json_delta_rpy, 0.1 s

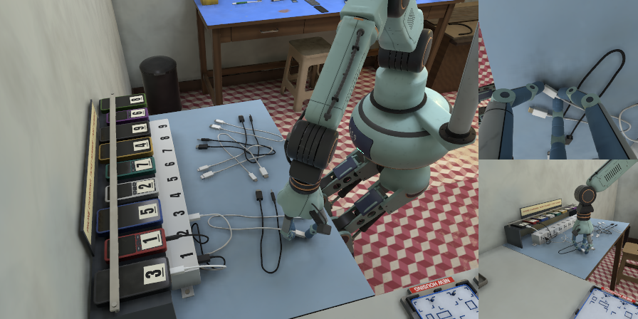R 420 378 17, 3 -2 -100, 92 -39 4, 18, tips 0 -34 147, 8 4 147, -7 4 147. Base. Camera 659 833 672, -18 -73 -66, -97 24 0

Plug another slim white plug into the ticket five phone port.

{"arm": {"position": {"x": 1.3, "y": -0.2, "z": 2.9}, "rotation": {"roll": 1.2, "pitch": 2.8, "yaw": 0.0}, "grip": 0.05, "thumb": {"thumb_x": 0.0, "thumb_y": 6.1, "thumb_z": -3.1}, "index": {"index_x": -7.9, "index_y": -3.9, "index_z": -6.0}, "middle": {"middle_x": 8.1, "middle_y": -3.9, "middle_z": -6.0}}}
